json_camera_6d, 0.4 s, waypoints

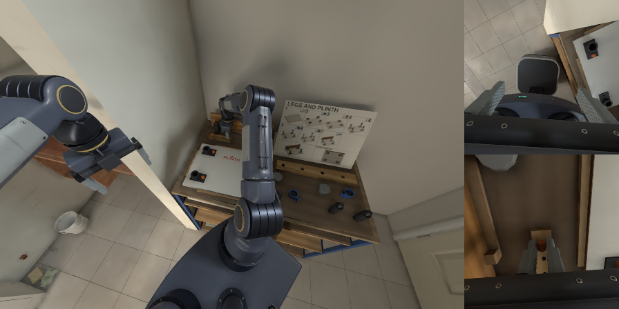R -23 -113 939, 0 61 79, -24 77 -59, 13. L -284 52 415, 0 61 79, 69 -57 45, 110. Base. Head -46 52. Camera 726, 0 -61 -79
{"right": {"position": [-0.023, -0.113, 0.939], "rotation": [0.971, 0.190, -0.148, -0.241, 0.768, -0.593], "gripper": 0.013}, "left": {"position": [-0.284, 0.052, 0.415], "rotation": [-0.725, -0.543, 0.423, 0.689, -0.572, 0.446], "gripper": 0.110}, "base": [0.000, 0.000, 0.000], "head": [-0.811, 0.909]}

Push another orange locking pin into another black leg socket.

{"right": {"position": [-0.012, -0.098, 0.888], "rotation": [0.971, 0.190, -0.148, -0.240, 0.768, -0.593], "gripper": 0.000}, "left": {"position": [-0.284, 0.053, 0.415], "rotation": [-0.725, -0.544, 0.422, 0.689, -0.572, 0.445], "gripper": 0.110}, "base": [0.000, 0.000, 0.000], "head": [-0.810, 0.908]}
